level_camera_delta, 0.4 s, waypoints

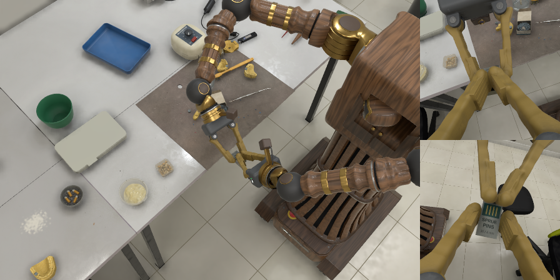R 86 1099 540, 52 50 -70, -80 0 -60, 25. L 102 1076 520, -49 57 65, 80 0 60, 0. Camera 1272, 1 88 47, 100 -1 0

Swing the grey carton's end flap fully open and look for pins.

R500500500500500500497 L504504494
